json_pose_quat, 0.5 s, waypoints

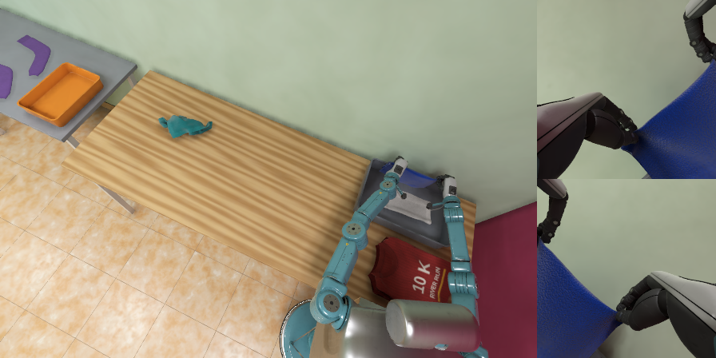R 866 -141 185, 69 9 -72, 71 9 69, 0, tips 16 40 124, 22 52 125, 5 43 121. L 866 69 184, 69 -9 -72, -72 9 -69, 0, tips 16 -39 125, 23 -54 127, 3 -51 126. Base. Camera -20 491 1296, 43 10 -90, 39 -92 8
{"right": {"position": [0.866, -0.141, 0.185], "rotation": [0.247, 0.613, 0.696, 0.281], "gripper": 0.000, "thumb": [0.016, 0.040, 0.124], "index": [0.022, 0.052, 0.125], "middle": [0.005, 0.043, 0.121]}, "left": {"position": [0.866, 0.069, 0.184], "rotation": [0.246, -0.615, 0.694, -0.281], "gripper": 0.000, "thumb": [0.016, -0.039, 0.125], "index": [0.023, -0.054, 0.127], "middle": [0.003, -0.051, 0.126]}, "base": [0.000, 0.000, 0.000]}

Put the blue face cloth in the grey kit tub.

{"right": {"position": [0.859, -0.142, 0.137], "rotation": [0.230, 0.623, 0.701, 0.260], "thumb": [0.018, 0.067, 0.111], "index": [0.019, 0.034, 0.117], "middle": [0.005, 0.041, 0.120]}, "left": {"position": [0.859, 0.068, 0.137], "rotation": [0.228, -0.621, 0.703, -0.261], "thumb": [0.018, -0.071, 0.111], "index": [0.019, -0.031, 0.116], "middle": [0.005, -0.041, 0.120]}}
